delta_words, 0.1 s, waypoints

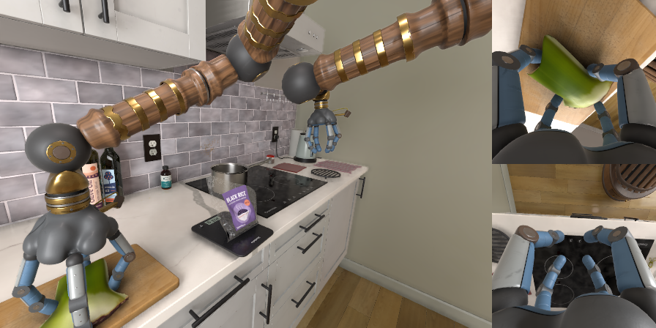R 361 165 993, 14 99 -10, -98 12 -13, 59, tips 0 -39 179, 38 0 178, 0 39 179, -39 0 179. L -298 357 350, 0 100 0, 82 0 57, 73, tips 0 46 178, 80 0 179, 0 -47 179, -81 0 179. Camera 391, 1 25 97, 100 -4 0

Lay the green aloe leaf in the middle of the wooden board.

R right 1 tipaway 0 open 1t500500500i500500499m500500500r500499500 L right 0 ccw 1 open 88t500549502i519500501m500450501r482500501
